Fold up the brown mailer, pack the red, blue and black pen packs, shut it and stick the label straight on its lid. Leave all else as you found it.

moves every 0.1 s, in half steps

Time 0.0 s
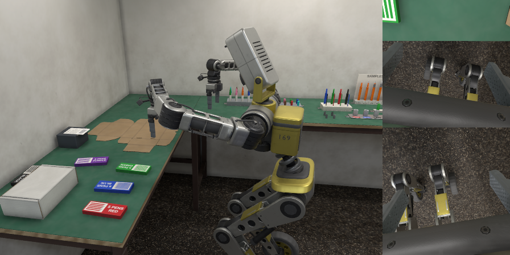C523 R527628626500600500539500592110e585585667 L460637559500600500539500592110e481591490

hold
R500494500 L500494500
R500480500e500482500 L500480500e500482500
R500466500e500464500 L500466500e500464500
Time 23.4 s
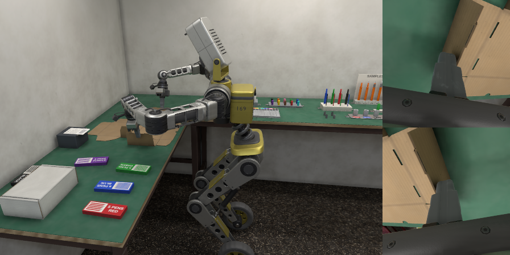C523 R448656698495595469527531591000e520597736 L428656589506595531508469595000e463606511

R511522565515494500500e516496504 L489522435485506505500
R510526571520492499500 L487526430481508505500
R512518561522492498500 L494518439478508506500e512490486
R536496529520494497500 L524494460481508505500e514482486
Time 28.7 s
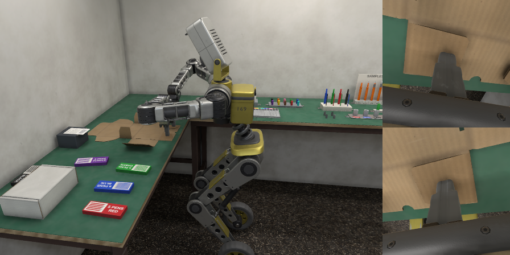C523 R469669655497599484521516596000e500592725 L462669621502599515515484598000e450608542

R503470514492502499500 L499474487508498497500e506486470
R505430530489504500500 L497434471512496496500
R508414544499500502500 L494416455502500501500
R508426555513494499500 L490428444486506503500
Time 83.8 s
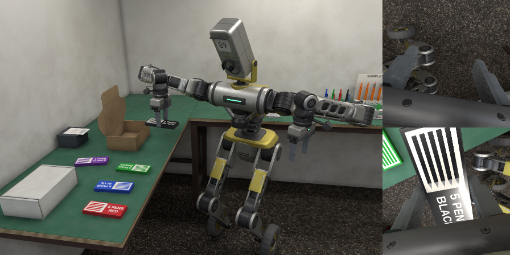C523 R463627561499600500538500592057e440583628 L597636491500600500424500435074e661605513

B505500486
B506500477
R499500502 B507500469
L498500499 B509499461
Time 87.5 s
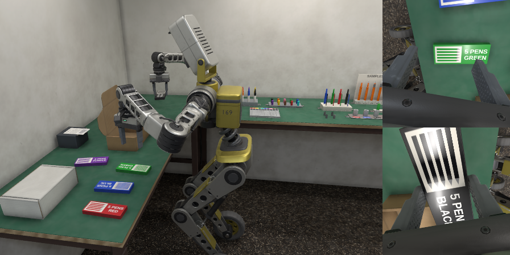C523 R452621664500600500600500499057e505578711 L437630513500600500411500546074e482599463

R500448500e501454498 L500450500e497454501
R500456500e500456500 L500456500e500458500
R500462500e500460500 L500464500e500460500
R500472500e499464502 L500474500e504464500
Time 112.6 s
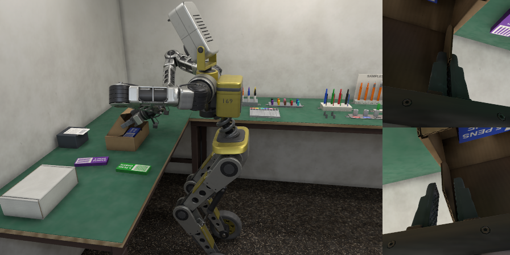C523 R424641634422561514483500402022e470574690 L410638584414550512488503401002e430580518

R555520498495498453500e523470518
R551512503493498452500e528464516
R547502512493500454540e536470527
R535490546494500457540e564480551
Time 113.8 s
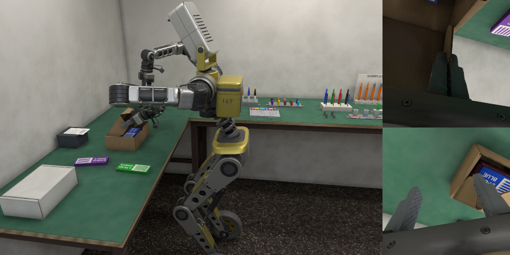C523 R430615652488599500553506415069e491559702 L410638584414550512488503401002e430580518

R469454442506424479500e436476440
R470474419503432482500e429482429
R471488405498440484500e429496424 L500502500
R473498401496444483500e429506418
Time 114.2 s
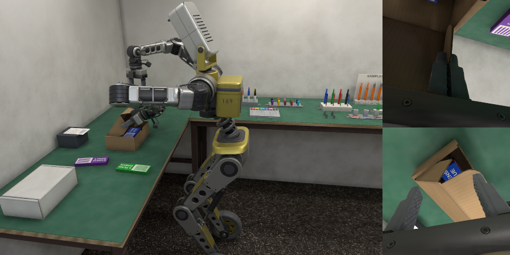C523 R424610633503600498587496451069e476556687 L410638584414550512488503401002e430580518

R472502403496446483500
R475520412494452483500
R479542429494462483500
R486552460495478485500
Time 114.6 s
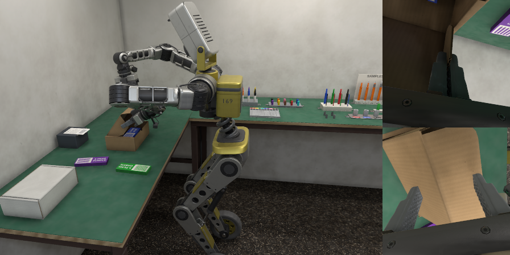C523 R418616616517598497597482482069e462561669 L410638584414550512487503401002e430580518

R494550487497492490500
R497532501
R500512500
hold
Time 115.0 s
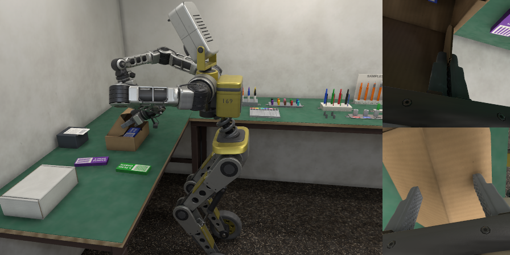C523 R418622615520598496597479484069e459566667 L410638584414550512488503401002e430580518

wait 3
R499500502
R497500501
hold
hold
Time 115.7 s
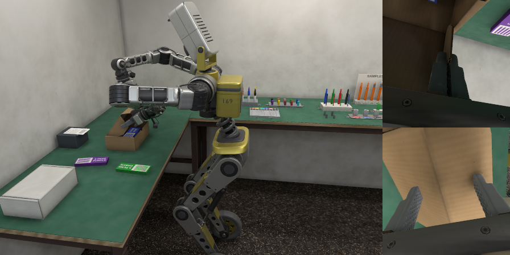C523 R418622616520598496597480484069e459566667 L410638584414550512488503401002e430580518

hold
L500500500500500500520
hold
hold
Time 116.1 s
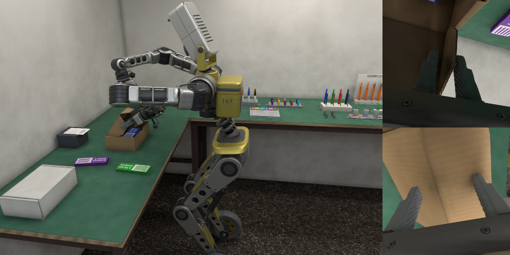C523 R418622616520598496597480484069e459566667 L410638584414550513487503401022e430580518

hold
L505504498498502495500
L519510490492506482500e507482483
L534514485489508468500e511474472
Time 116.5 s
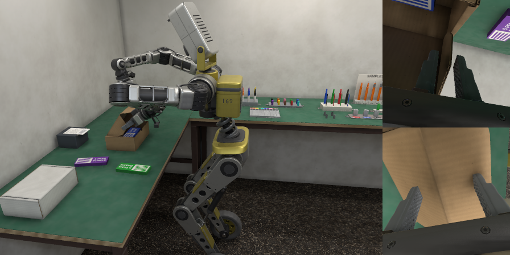C523 R418622616520598496597480484069e459566667 L413640582420558513485501401022e431578516

L545516485491504458500e513478473
L549516485493502454500
L549510481493500452500
L532498459494500455540
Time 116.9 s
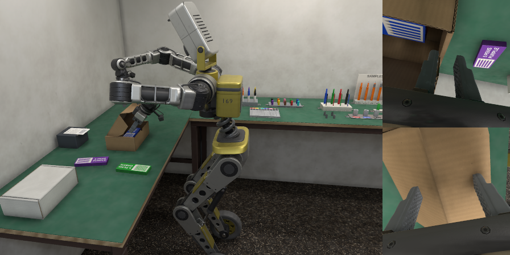C523 R418622616520598496597480484069e459566667 L423642578444582509483500401022e434574509

L501488421494500461540
L474484399497500464540
L455484402503502465522e579508394
R500504500501500498500 L432486432513506467500e559508433
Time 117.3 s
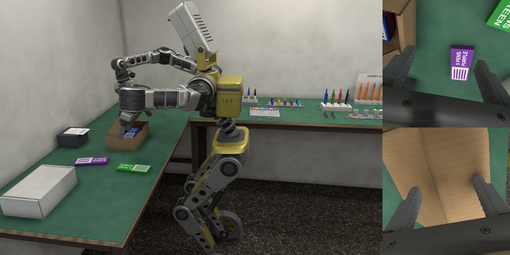C523 R418621616520598496597480484069e459566667 L416639558469594510483505402080e448574486

R502512501500500496500 L409494474526510474500
R503520499 L391498504534512479500
R503522499500500496500 L384500516535512482500
R503520499 L389504529533510483500
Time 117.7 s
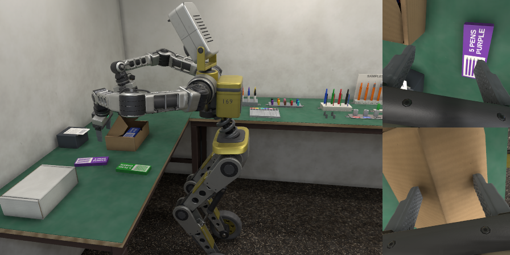C523 R418625615524597496596476484069e459568666 L392638559487593535478532408080e448578485

R505518498500500500500 L398516550525506486500
R509518499499500504500 L412528570514504491500
R511520500500500504500 L428536588505502493500
R509520499502500505500 L451542601498502495500
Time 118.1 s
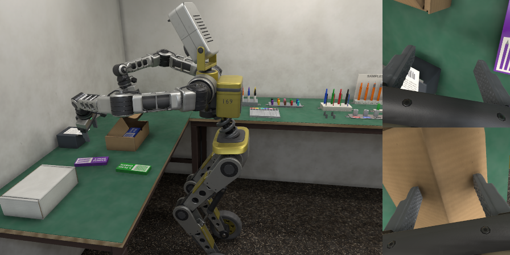C523 R420629615521598497596479484070e459569668 L374644575494589545480543412080e435585503

R507516499501500507500 L483542612496502494500
R506512500501500509500e506490511 L511540618499500493500
R504510500501500509500 L523538621499500493500
R504510501501500509500 L528538619497500492500
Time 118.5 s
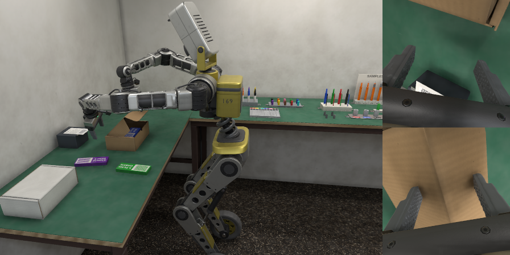C523 R421631615515599497598485484070e460568670 L376652600500590543482542411080e428589525

R502508501501500509500 L529536615497500490500
R502508501502500512500 L533534595499500487500
R502508501502500512500 L541530559497500480500
R502512501503500514500 L543520526497500480500
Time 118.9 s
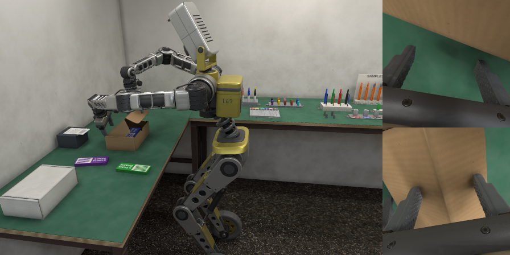C523 R422633615507600499598493484070e461567672 L384659617511591541487542410080e429595544

R500518500504500523500 L539510505
R496522500504500527500 L529502497
R491522501504500523500
R487522501502500516500
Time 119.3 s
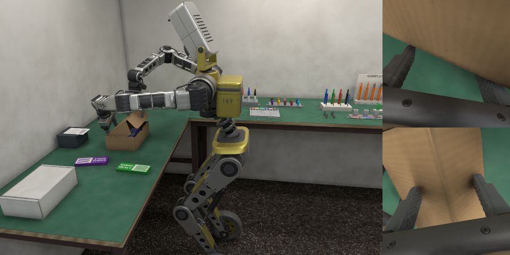C523 R421637615490599502598511483070e463565674 L389659617513590541488542410080e428595541

R481522503
R480522503500500500500
R477520504499500491500
R477516504499500487500
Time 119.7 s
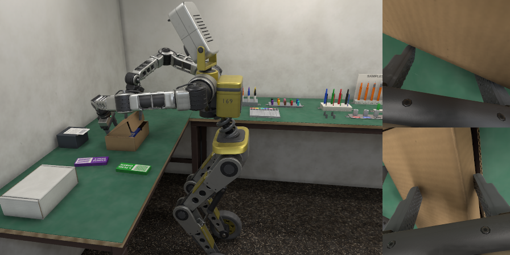C523 R417641615493600501598508484070e461568673 L389659617513590541488542410080e428595541

R484514502498500488500
R490514503
R496516500500500504500
R500522500501500513500 L502502501
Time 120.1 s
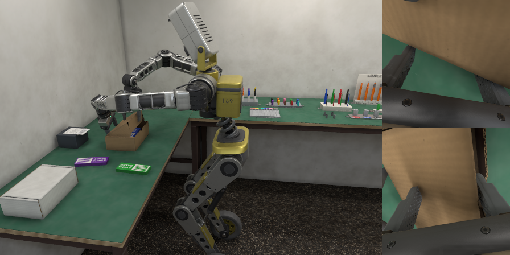C523 R416643616493600501598507484070e460570672 L389659617513590541488542410080e428595541

R503524499501500518500
R504522500504500517500
R504520500503500514500e503490499
R504518500501500507500
